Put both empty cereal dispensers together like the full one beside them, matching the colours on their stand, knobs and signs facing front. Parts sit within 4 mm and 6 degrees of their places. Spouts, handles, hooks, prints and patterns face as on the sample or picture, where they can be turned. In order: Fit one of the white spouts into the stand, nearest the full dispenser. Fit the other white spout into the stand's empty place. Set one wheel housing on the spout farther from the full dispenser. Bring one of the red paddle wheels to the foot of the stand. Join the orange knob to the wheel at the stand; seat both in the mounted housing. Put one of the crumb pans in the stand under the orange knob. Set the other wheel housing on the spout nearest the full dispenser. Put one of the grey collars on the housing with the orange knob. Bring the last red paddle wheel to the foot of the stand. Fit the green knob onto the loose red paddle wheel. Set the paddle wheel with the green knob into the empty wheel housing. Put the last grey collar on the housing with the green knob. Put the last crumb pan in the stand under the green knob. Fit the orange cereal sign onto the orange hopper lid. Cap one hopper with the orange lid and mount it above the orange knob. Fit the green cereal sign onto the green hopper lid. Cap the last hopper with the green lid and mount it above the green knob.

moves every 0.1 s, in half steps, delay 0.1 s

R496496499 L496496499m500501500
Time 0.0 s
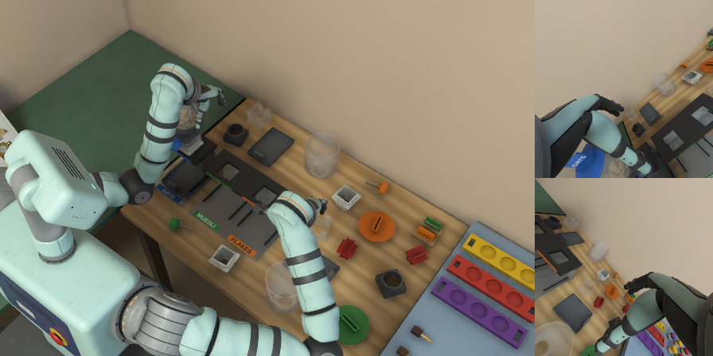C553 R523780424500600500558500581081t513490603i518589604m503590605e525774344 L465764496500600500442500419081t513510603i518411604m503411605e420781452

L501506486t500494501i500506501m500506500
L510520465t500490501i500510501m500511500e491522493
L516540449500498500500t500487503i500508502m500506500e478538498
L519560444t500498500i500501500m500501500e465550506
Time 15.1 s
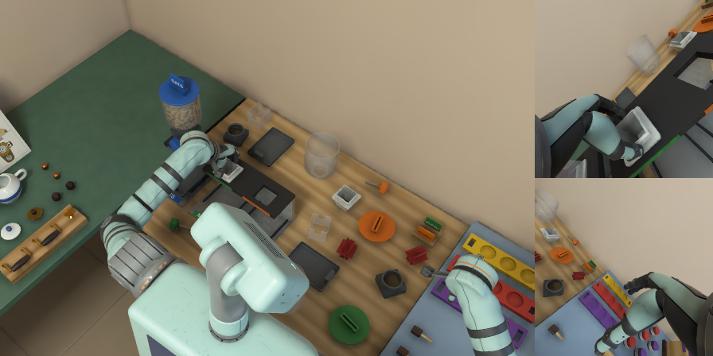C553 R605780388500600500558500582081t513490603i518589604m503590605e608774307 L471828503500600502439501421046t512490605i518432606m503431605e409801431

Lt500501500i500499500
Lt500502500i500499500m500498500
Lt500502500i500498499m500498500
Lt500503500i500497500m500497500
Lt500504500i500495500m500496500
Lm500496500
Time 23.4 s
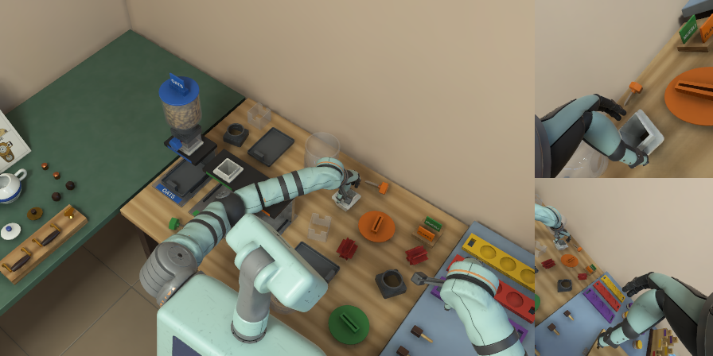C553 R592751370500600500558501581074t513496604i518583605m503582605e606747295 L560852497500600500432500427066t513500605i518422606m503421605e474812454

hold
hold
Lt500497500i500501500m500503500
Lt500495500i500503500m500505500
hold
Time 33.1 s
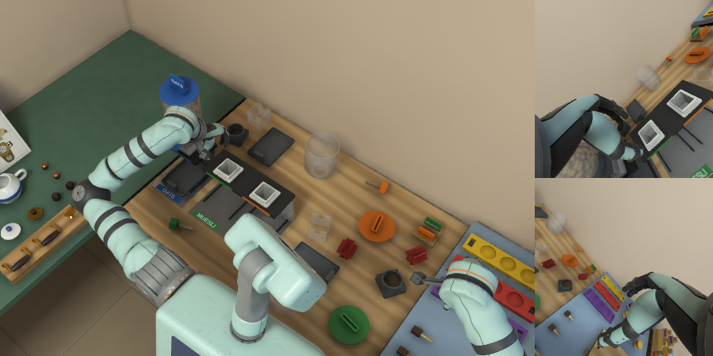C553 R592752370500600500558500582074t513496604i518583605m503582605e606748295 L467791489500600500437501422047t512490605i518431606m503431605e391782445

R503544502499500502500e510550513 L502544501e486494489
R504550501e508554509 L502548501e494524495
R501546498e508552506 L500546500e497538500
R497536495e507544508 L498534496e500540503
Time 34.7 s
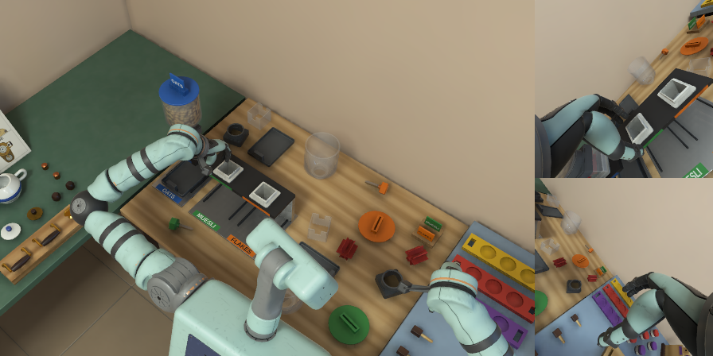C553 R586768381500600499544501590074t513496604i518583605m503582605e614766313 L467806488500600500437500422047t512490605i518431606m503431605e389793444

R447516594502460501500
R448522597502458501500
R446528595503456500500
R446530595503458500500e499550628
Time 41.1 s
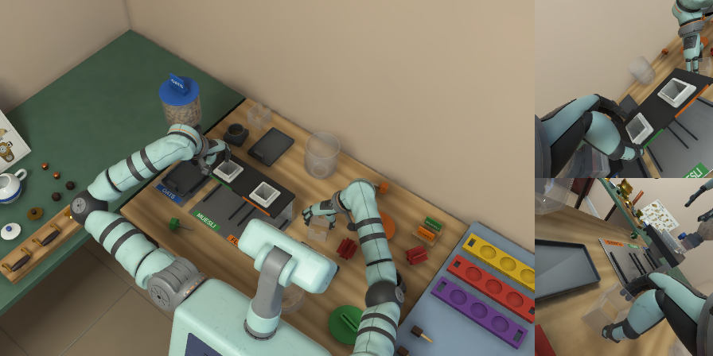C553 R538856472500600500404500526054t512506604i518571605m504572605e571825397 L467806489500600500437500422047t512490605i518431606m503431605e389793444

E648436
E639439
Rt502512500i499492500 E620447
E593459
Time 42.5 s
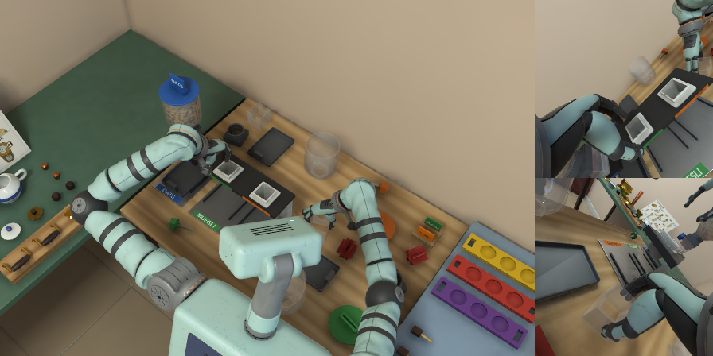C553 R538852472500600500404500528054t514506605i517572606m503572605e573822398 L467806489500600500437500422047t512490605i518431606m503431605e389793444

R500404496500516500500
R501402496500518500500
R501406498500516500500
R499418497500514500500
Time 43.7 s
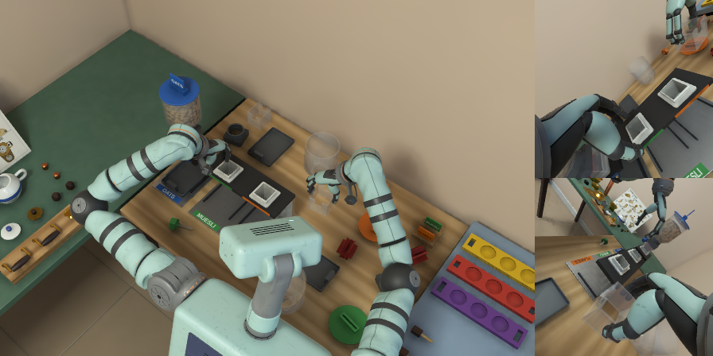C553 R538815472500600500416500554054t512506604i517572606m503573605e579805400 L466806489500600500437500422047t512490605i518431606m503431605e389793444

R501486496500504500500
hold
hold
R500496496 L500494496502500501500
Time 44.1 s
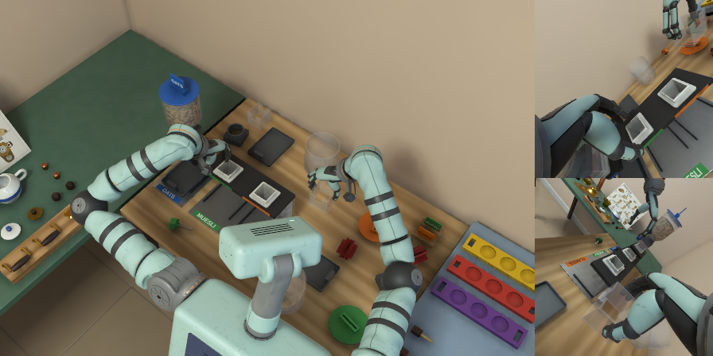C553 R538815472500600500416500554054t512506604i517572606m503573605e579804400 L467806489500600500437500422047t512490605i518431606m503431605e389793444

R498482493502500501500e497482497 L498482493e498478495
R498462493503500499500e493452489 L498464493503500499500e493450489
R496446492e486430486 L498448493e493428485
R498444493e481430487 L496444492e494422487
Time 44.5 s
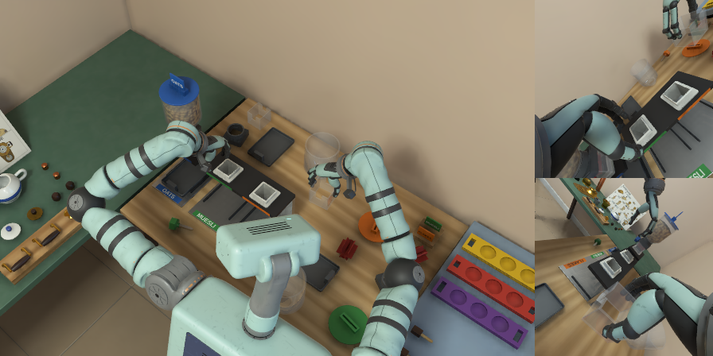C553 R538807471501600501416500554054t512506604i517572606m503573605e578795398 L466799488501600502437502422047t512490605i518431606m503431605e388784442

R501450496e476438489 L500448496e498426489
R502460501e474446490 L502458501e499430491
R504472501e473454492 L504470501e497434490
R504486500499500502500e475470493 L504484501498500499500e499444491
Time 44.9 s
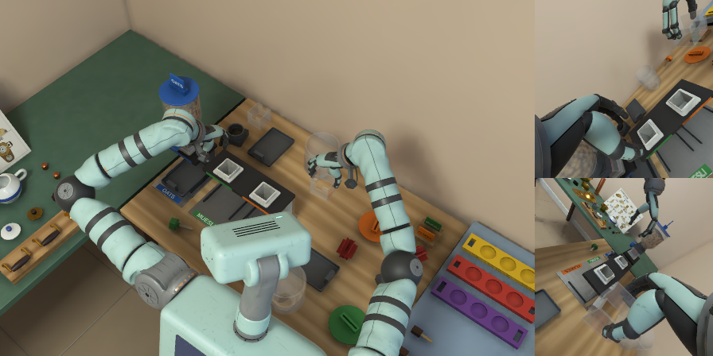C553 R538798471501600500416500554054t512506604i517572606m503573605e573782395 L466790488500600501437501422047t512490605i518431606m503431605e387769439

R501498498t502512500 L503496499e503474499
Le502494501
hold
hold
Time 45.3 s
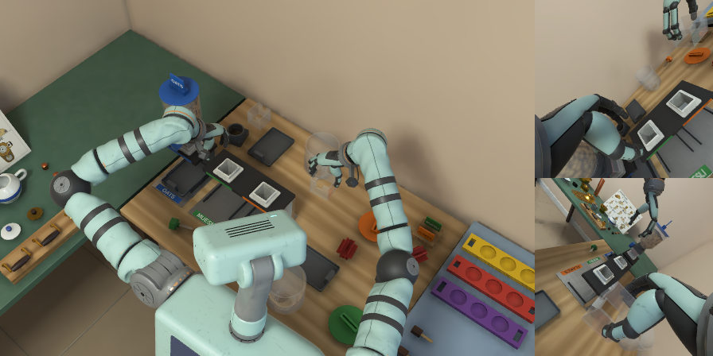C553 R538799472500600500416500554054t513506605i517572606m503572605e572781395 L467790489501600500437501422047t512490605i518431606m503431605e387766439

R500494494
R507490481
R518486458500502500500
R532478435500504500500
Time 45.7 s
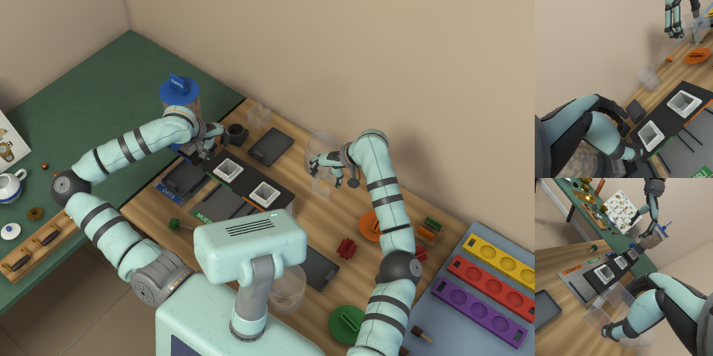C553 R541797466500600500417500555054t513506605i517572606m503572605e576783392 L467790489501600501437501422047t512490605i518431606m503431605e387766439

R543472416500504500500t500512499
R550466404500504500500
R551462397497506501500
R551462395497506501500
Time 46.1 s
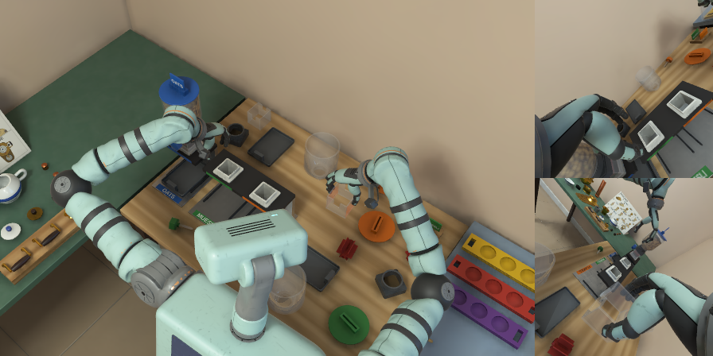C553 R550791448500600501419500558054t513506605i517572606m503573605e594785379 L467790489501600501437501422047t512490605i518431606m503431605e387766439

R552464394
R552466394497504501500
R554470394497506501500e555492414
R553478396497504501500e547496411
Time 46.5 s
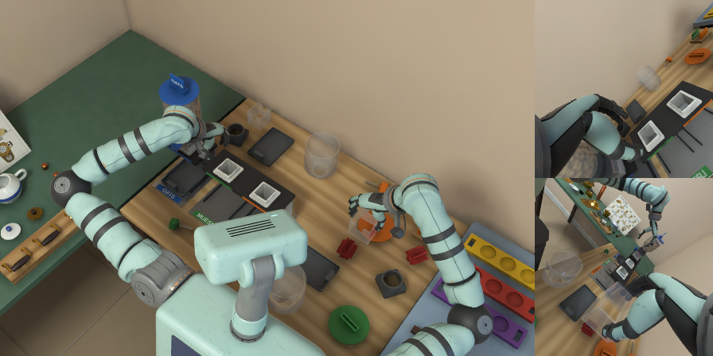C553 R563784423500600501421499562054t513506604i517572606m503573605e609784360 L467790489501600501437501422047t512490605i518431606m503431605e387766439

R549486401497504501500e539496410
R544494414
R536502428498502499500
R523504451
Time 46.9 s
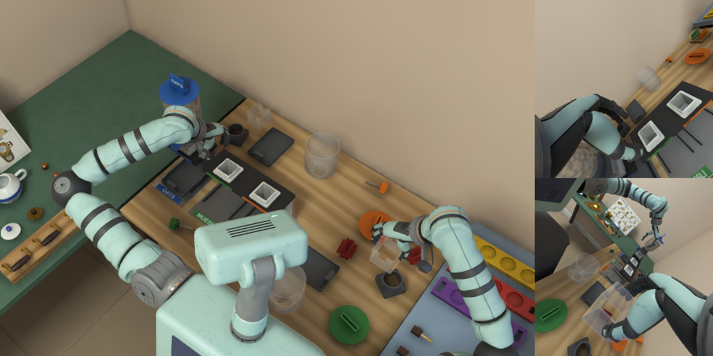C553 R571784407500600501423499563054t513506604i517572606m503573605e616784341 L467790489501600501437501422047t512490605i518431606m503431605e387766439

R509500476
Rt499512500
hold
hold
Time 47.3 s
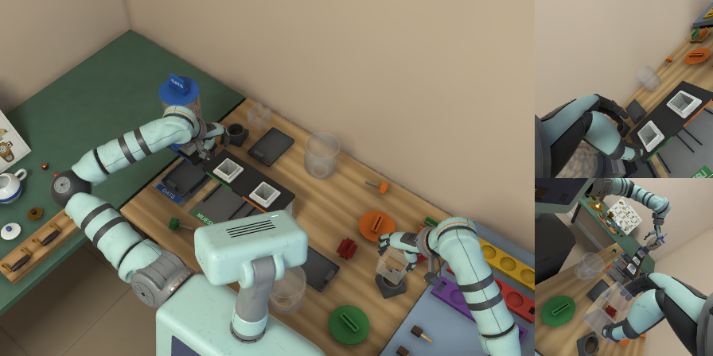C553 R573785404500600500423500563054t512506605i517572606m503573605e617784338 L467790489501600501437501422047t512490605i518431606m503431605e387766439

hold
R484488475
R468478451
R455482433e506488468
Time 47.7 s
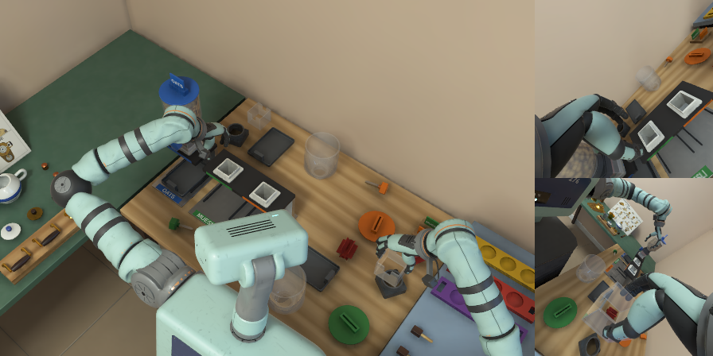C553 R569783399500600500423500563054t512506605i517572606m503573605e617781335 L467790489501600501437501422047t512490605i518431606m503431605e387766439

R448494424
R453508433 L499496497
R463514445t502512499
R478510468
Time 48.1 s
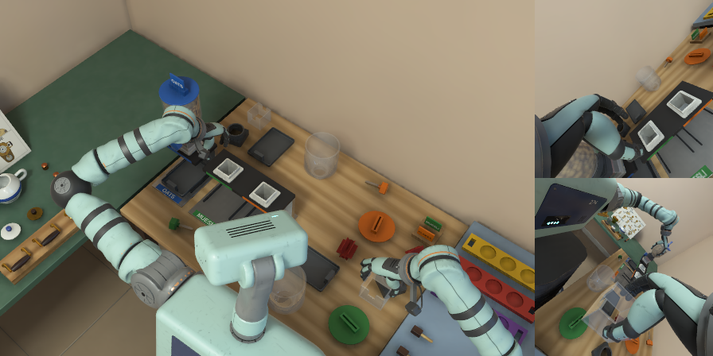C553 R559784385501600501423500563054t512506605i517572606m503573605e618780326 L467790489501600501437501422047t512490605i518431606m503431605e387766439

R492502488
hold
hold
R489492522 L520496482
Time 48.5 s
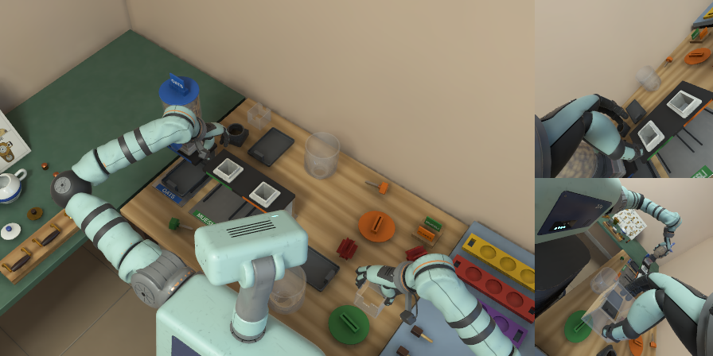C553 R558785384500600500423500563054t513506604i517572606m503573605e618780325 L467790489501600501437501422047t512490605i518431606m503431605e387766439

R479488548e496498571 L541496467
R471488568e487498594 L557496458
R463490584e479498603 L567496449
R459494594e470500606 L570496446
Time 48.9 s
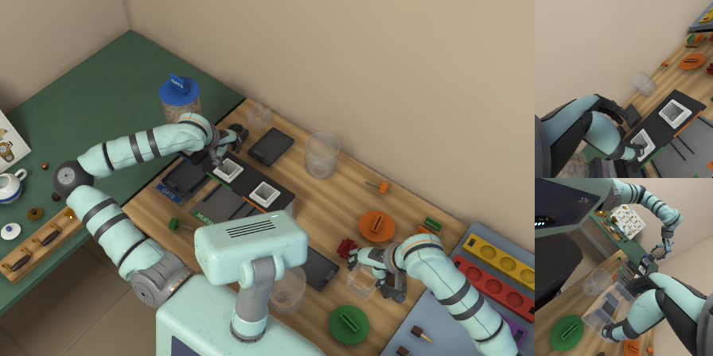C553 R551783401500600499422501563054t513506604i517572606m503573605e615779344 L481790479500600501437501422047t512490605i518431606m503431605e393752439

R456500597e462506603 L568496447
R455506599e456510597 L559496454
R455512600e450516590 L547496462
R455518600 L526496476
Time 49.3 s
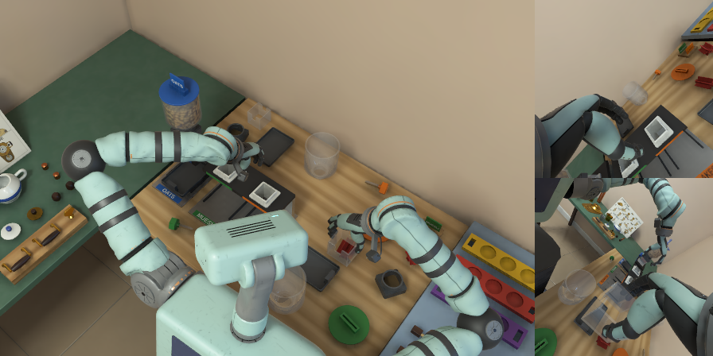C553 R541785424500600499422501563054t513506604i517572606m503573605e606780366 L493790470500600501437501422047t512490605i518431606m503431605e404736438

R455520599
R455524599
R458528597
R462528588
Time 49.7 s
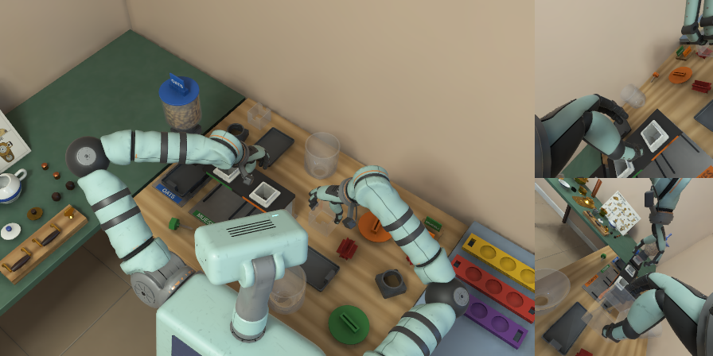C553 R533791444500600499422501563054t513506604i517572606m503573605e592782382 L493790470501600501437501422047t512490605i518431606m503431605e405735437

R465528579e435522546
R473526565504502501500
R479520550
R487510527
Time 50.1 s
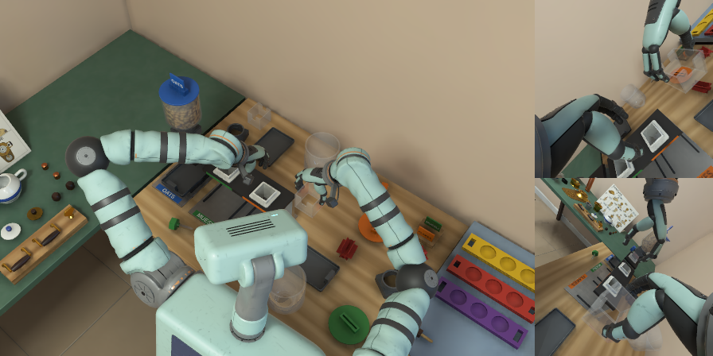C553 R527797459500600499423500564054t513506604i517572606m503573605e580785390 L493790470501600501437501422047t512490605i518431606m503431605e405735437

hold
hold
hold
hold
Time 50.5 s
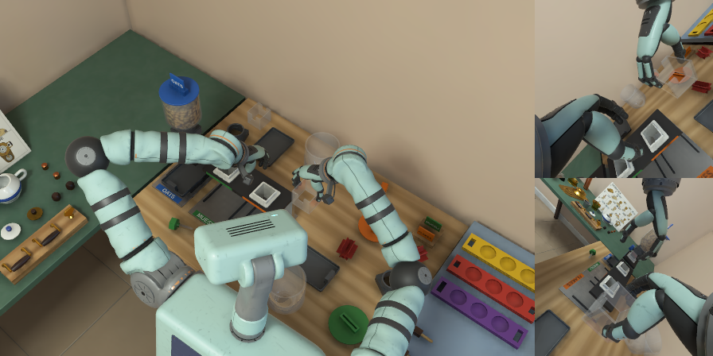C553 R526798460500600500423500564054t513506604i517572606m503573605e579785391 L493790470501600501437501422047t512490605i518431606m503431605e405735437

B500501500
B500509500
B501523500
Rt500512499i500492499 B502537500
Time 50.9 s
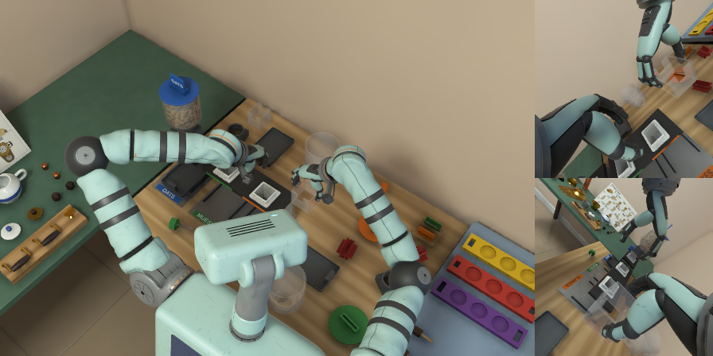C553 R522797463499600501423499564054t513506604i517572606m503573605e575785393 L489789473500600501437501422047t512490605i518431606m503431605e401735440

R486500508 B503547500
B503552500
B503551500
B502542500
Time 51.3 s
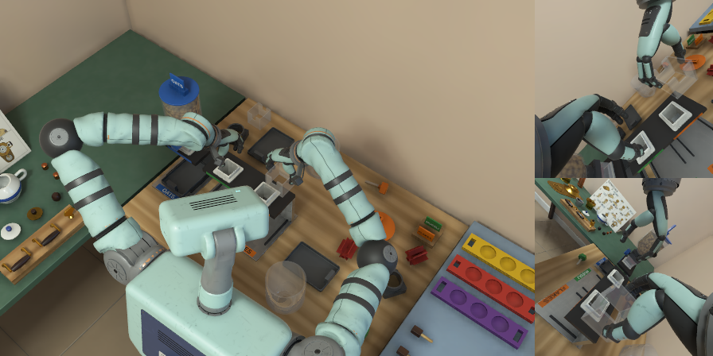C553 R504798478500600500423500564054t512506604i518572605m503573605e558785407 L471791487501600500437501422047t512490605i518431606m503431605e384735454

B501529500
B501514500
hold
hold
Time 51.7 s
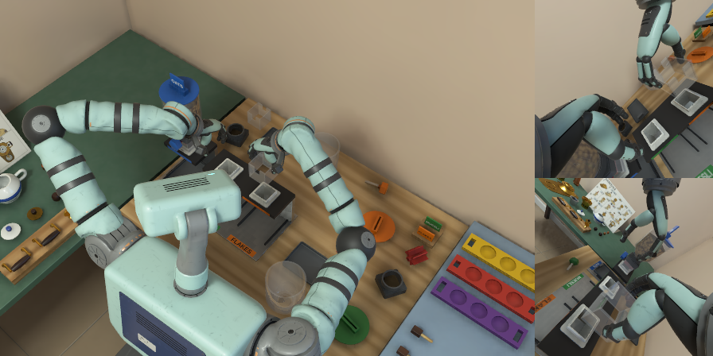C553 R499798482500600500423500564054t512506604i518572605m503573605e553786412 L466790491501600501437501422047t512490605i518431606m503431605e378734459

hold
hold
hold
hold
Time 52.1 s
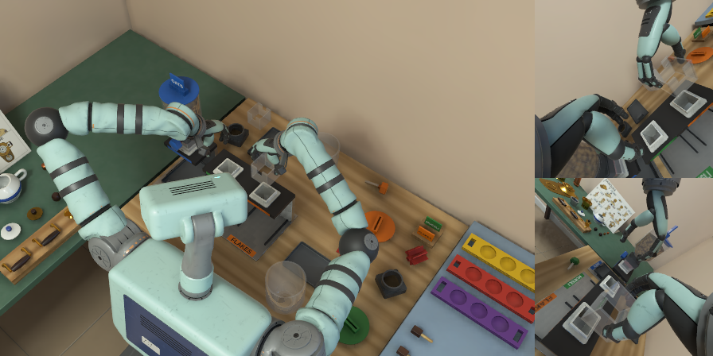C553 R499798482500600500423500564054t512506604i518572605m503573605e552785412 L466790491501600500437501422047t512490605i518431606m503431605e378735459

hold
hold
hold
hold
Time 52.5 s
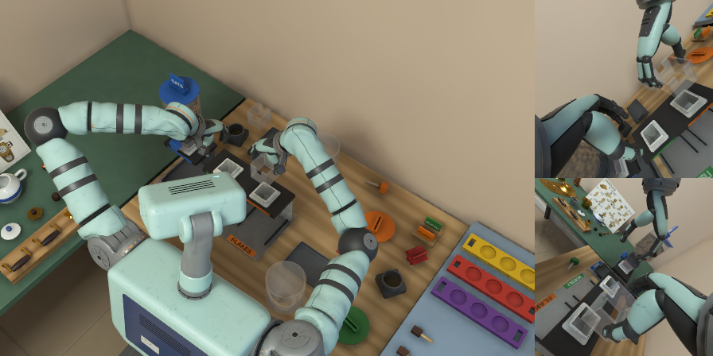C553 R499798481500600500423499564054t512506604i518572605m503573605e552786412 L466790491501600501437501422047t512490605i518431606m503431605e378735459

E487508
E460524
E426544
E396562
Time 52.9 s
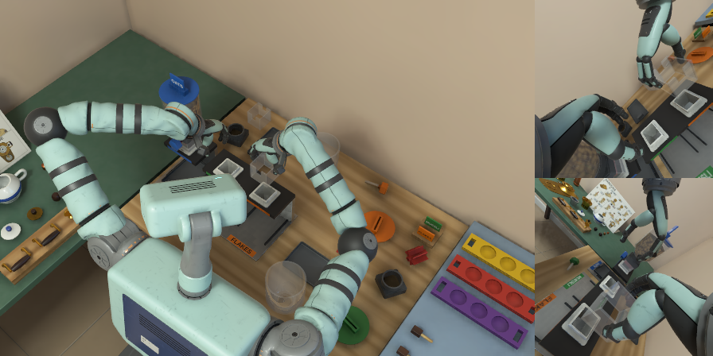C553 R499798482500600500423500564054t512506604i518572605m503573605e552785412 L466790491501600501437501422047t512490605i518431606m503431605e378735459

E378572
E376574
E389566
E417549
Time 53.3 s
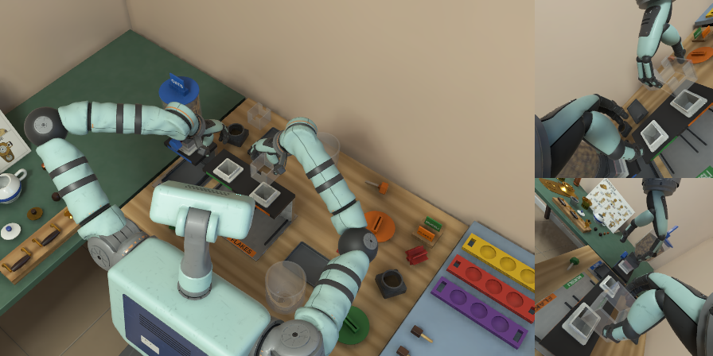C553 R499798482500600500423500564054t512506604i518572605m503573605e552785412 L466790491501600501437501422047t512490605i518431606m503431605e378735459

hold
hold
hold
hold
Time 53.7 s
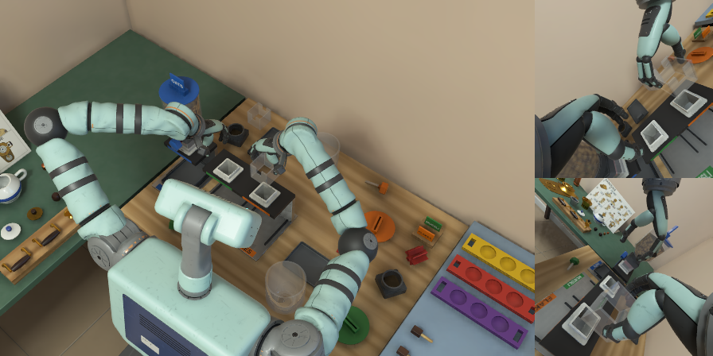C553 R499798482500600500423500564054t512506604i518572605m503573605e552785412 L466790491501600501437501422047t512490605i518431606m503431605e378735459

hold
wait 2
R500518496
R499542498
R499554498
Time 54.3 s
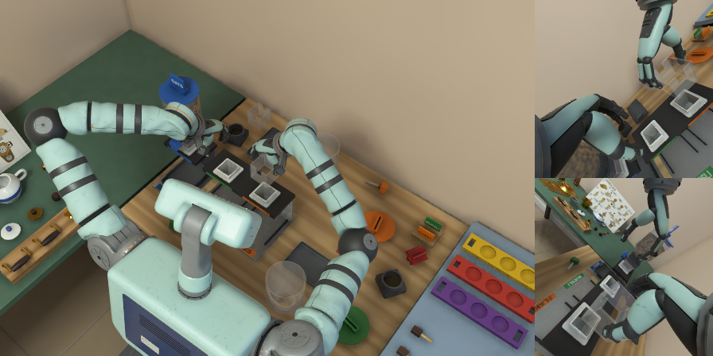C553 R499801482500600500423500564054t512506604i518572605m503573605e552789411 L466790491501600501437501422047t512490605i518431606m503431605e378735459

R499556498
R500550496
R500538496
R501520497
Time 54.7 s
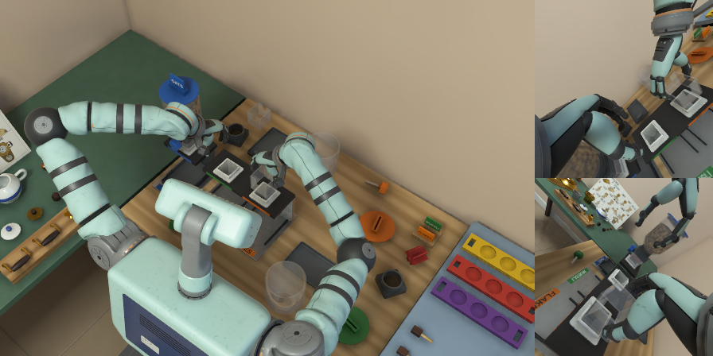C553 R499813482500600500423500564054t512506604i518572605m503573605e552797409 L466790491501600501437501422047t512490605i518431606m503431605e378735459

hold
hold
hold
R500502496
R500508496
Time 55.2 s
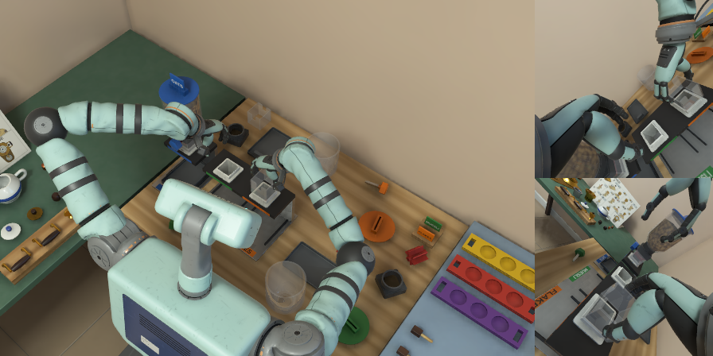C553 R499816482500600500423500564054t512506604i518572605m503573605e552798409 L466790491501600501437501422047t512490605i518431606m503431605e378735459

R498510496500498500500
R499506498
R501504497
R500504496
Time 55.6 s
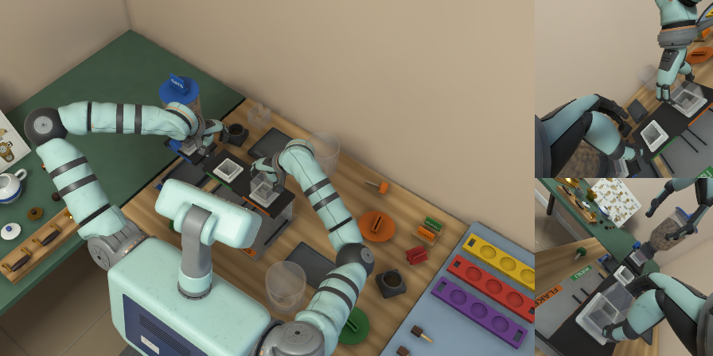C553 R499818482500600500422500563054t512506604i518572605m503573605e551799409 L466790491501600501437501422047t512490605i518431606m503431605e378735459

R500506496
R501506497
R501502497
hold
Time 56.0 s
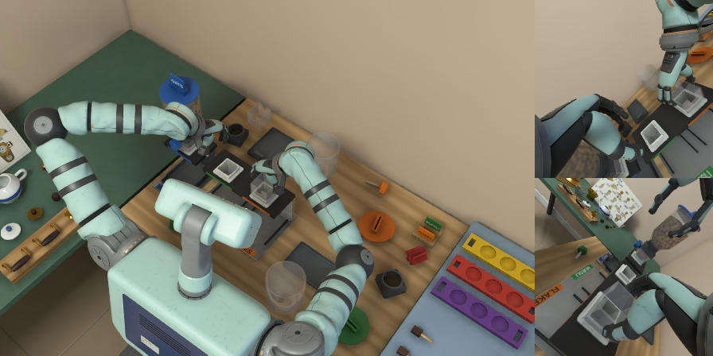C553 R499820482500600500422500563054t512506604i518572605m503573605e551800408 L466790491501600501437501422047t512490605i518431606m503431605e378735459

hold
R501500497
R501504497t501509500i500494500m500497500
Rt500503500i500498500m500499500
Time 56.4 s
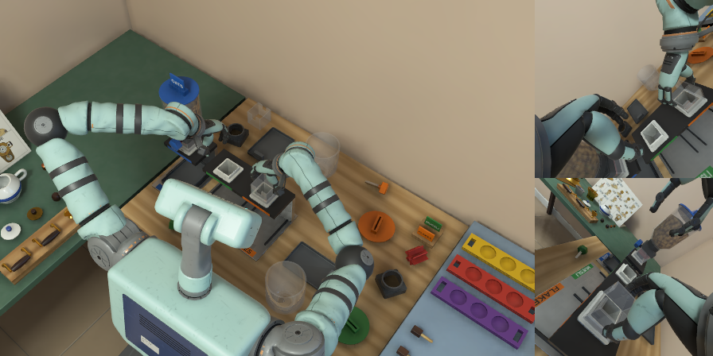C553 R499820482500600500422499563054t512506604i518572605m503573605e551800408 L466790491501600501437501422047t512490605i518431606m503431605e378735459

Rt500499500i500501500m500501500
Rt500499500i500501500m500502500
Rt500498500i500502500m500502500
Rt500498500i500503500m500503500
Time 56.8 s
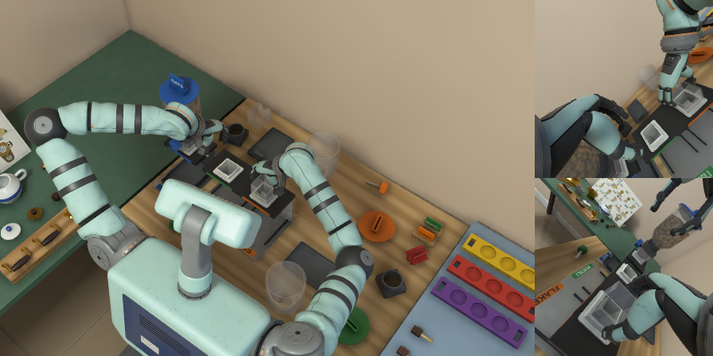C553 R499821482500600500422500563058t512504604i518574605m503575605e551801408 L466790491501600501437501422047t512490605i518431606m503431605e378735459

Rt500495500i500505500m500504500
Rt500497500
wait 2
R499494498
R499486498
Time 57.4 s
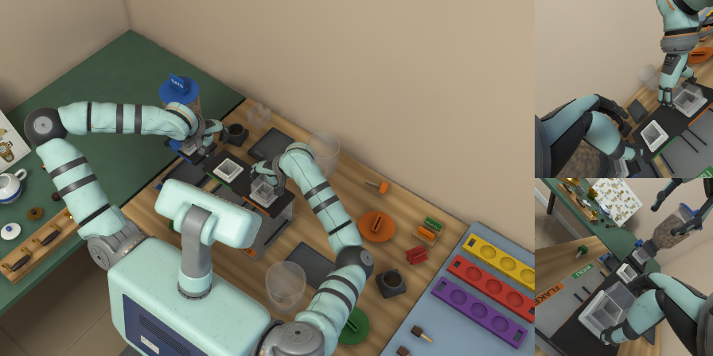C553 R499821482500600500422500563065t512501604i518578605m503578605e551800408 L466790491501600501437501422047t512490605i518431606m503431605e378735459

R500476496
R500468496
R504464496t500504500i500496500m500497500
R532464493500504500500t500509500i500490500m500492500
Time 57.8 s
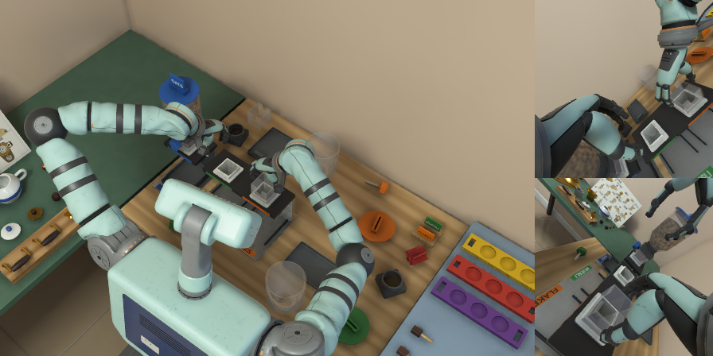C553 R498816482500600500422500563065t512501604i518578605m503578605e552797409 L466790491501600501437501422047t512490605i518431606m503431605e378735459

R565468488500506500500t500502500i500498500m500499500
R591482482500508500500t501506500i500496500m500498500
R608500475500510500500t500502500i500497500m500498500e552514456
R615516470500512500500t500505500i500494500m500495500e550524448
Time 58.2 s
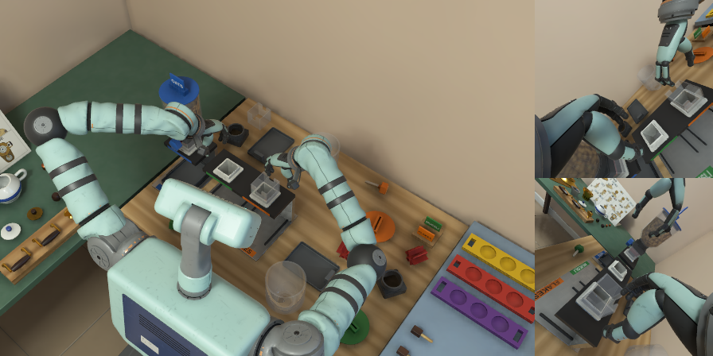C553 R518811478500600501427499568053t513508604i518571605m503573605e562796402 L466790491501600501437501422047t512490605i518431606m503431605e378735459

R613528466499512498500t500504500i500495500m500495500e548526443
R609534464499512498500m500495500
R608538460500514500500t500504500i500498500m500499500
R608540460500514500500t500501500i500499500m500498500
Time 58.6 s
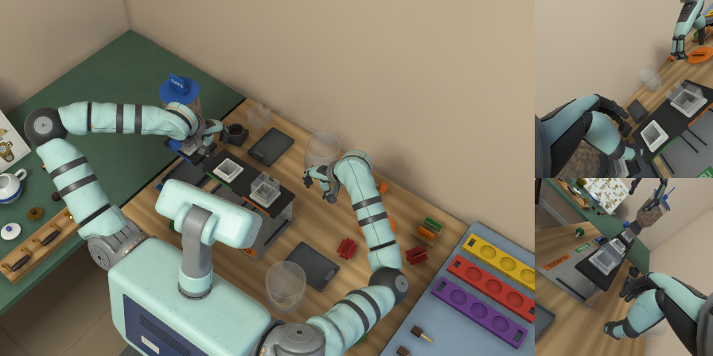C553 R540818472500600500433500574044t513511604i518567605m503568605e573802388 L466790491501600501437501422047t512490605i518431606m503431605e378735459

R607542458499514498500t500503500i500498500
R605544459499514498500t500499500i500501500
R602546458500514500500i500501500
R602546458500514500500t500499500
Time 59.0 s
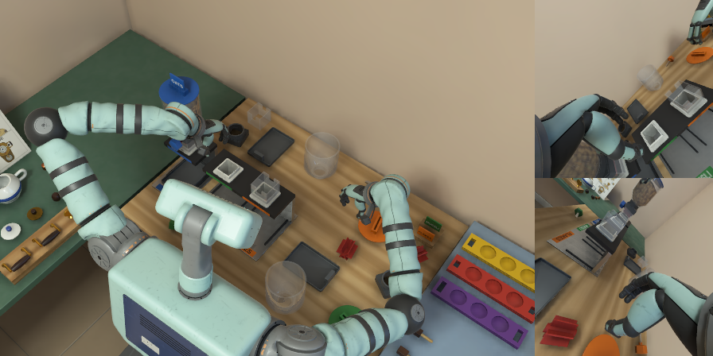C553 R564828463500600500441500581042t513513604i518566605m503567605e579807374 L466790491501600501437501422047t512490605i518431606m503431605e378735459

R604546458499514498500e506520462
R603546460499514498500
R602544463499514498500
R596542468499514498500
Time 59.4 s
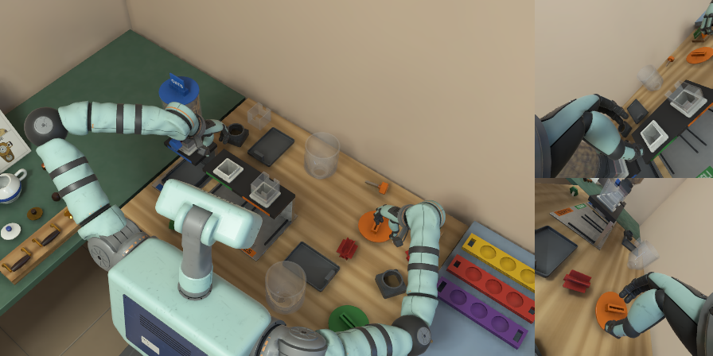C553 R590841453500600500451500587043t513512604i518567605m503567605e580810367 L466790491501600501437501422047t512490605i518431606m503431605e378735459

R588538474500514500500
R574530483499512498500
R555522490499508498500
R530510497
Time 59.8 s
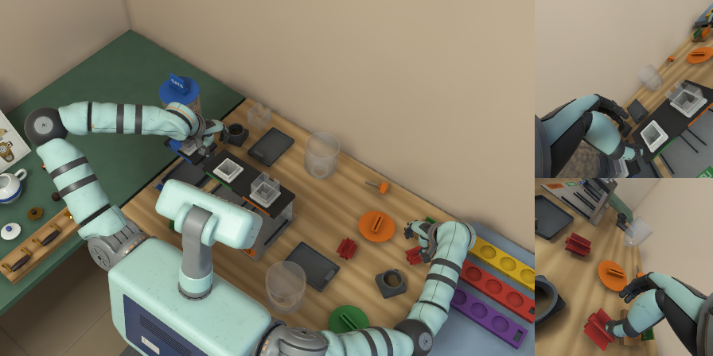C553 R606848449499600500459500591043t513512604i518567605m503567605e580809368 L466790491501600501437501422047t512490605i518431606m503431605e378735459

R506500499
hold
hold
hold
